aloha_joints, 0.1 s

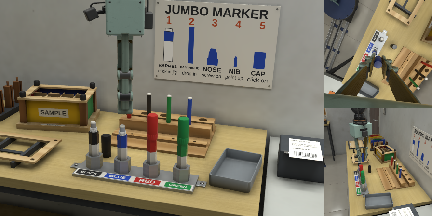R joints 20 39 99 0 42 -130, 772 -271 176, 0 0 -100, 94 35 0, 23. Torso joints 144. Camera -163 -594 508, 92 23 -33, 25 -97 2
[0.350, 0.675, 1.728, -0.003, 0.741, -2.273, 0.13, 0.144]

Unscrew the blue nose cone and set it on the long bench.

[0.339, 0.706, 1.664, -0.002, 0.770, -1.941, 0.00, 0.144]
